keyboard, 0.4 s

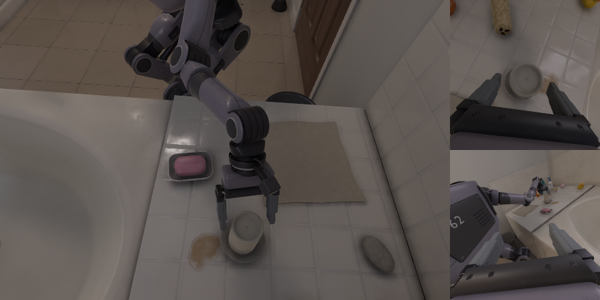R -491 339 833, 82 19 -54, -57 13 -81, 94. L 67 529 167, 6 83 -55, -99 -3 -15, 94. Camera 654, 3 84 54, 100 -4 0

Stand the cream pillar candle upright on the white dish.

L> a5 r62 w41
